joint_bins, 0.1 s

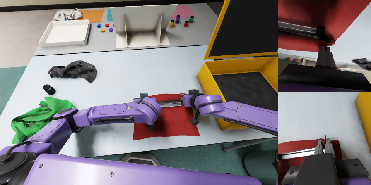R joints 88 71 70 137 -127 -67 91, 468 -195 64, 63 14 -77, 20 -98 -1, 11. L joints 42 19 107 123 -115 -146 142, 426 18 65, 63 11 -77, -18 98 0, 2. Torso joints 652. Base. Head 6 57. Camera 119 7 614, 54 5 -84, 10 -100 0

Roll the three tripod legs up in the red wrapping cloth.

127 129 127 130 123 127 131 15 120 124 132 128 121 124 125 5 128 128 128 128 128 128
